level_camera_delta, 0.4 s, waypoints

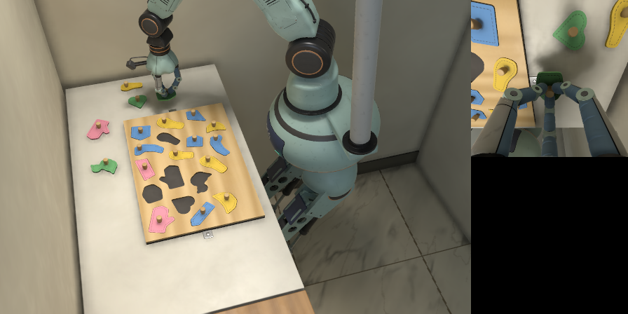R -214 1040 1220, 1 100 0, 26 0 96, 9, tips 0 -12 146, 12 7 146, -10 6 146. Base. Camera 1103, 0 74 67, 100 0 0

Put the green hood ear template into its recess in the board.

R497489386499438500491t500509496i489493494m511493494
